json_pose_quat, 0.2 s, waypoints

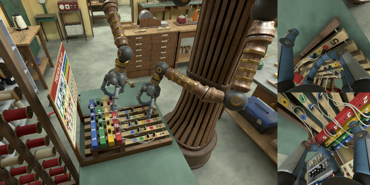R 714 -210 218, 34 -17 -93, 83 -41 38, 0, tips 0 -6 164, 116 0 177, 0 8 165, -116 0 177. L 530 -109 99, 34 -17 -93, -83 41 -38, 0, tips 0 6 164, 115 0 177, 1 -8 165, -115 0 177. Base. Camera 1078 470 853, -51 -58 -63, -75 66 -1
{"right": {"position": [0.714, -0.210, 0.218], "rotation": [0.163, 0.832, 0.520, 0.102], "gripper": 0.000, "thumb": [0.000, -0.006, 0.164], "index": [0.116, 0.000, 0.177], "middle": [0.000, 0.008, 0.165], "ring": [-0.116, 0.000, 0.177]}, "left": {"position": [0.530, -0.109, 0.099], "rotation": [0.100, -0.519, 0.833, -0.163], "gripper": 0.000, "thumb": [0.000, 0.006, 0.164], "index": [0.115, 0.000, 0.177], "middle": [0.001, -0.008, 0.165], "ring": [-0.115, 0.000, 0.177]}, "base": [0.000, 0.000, 0.000]}

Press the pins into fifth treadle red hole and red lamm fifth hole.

{"right": {"position": [0.712, -0.211, 0.199], "rotation": [0.162, 0.833, 0.520, 0.100], "thumb": [0.000, 0.008, 0.151], "index": [0.117, 0.000, 0.176], "middle": [0.000, -0.014, 0.145]}, "left": {"position": [0.530, -0.109, 0.080], "rotation": [0.100, -0.519, 0.833, -0.162], "thumb": [0.000, -0.009, 0.151], "index": [0.116, 0.000, 0.177], "middle": [0.000, 0.015, 0.145], "ring": [-0.116, 0.000, 0.177]}}
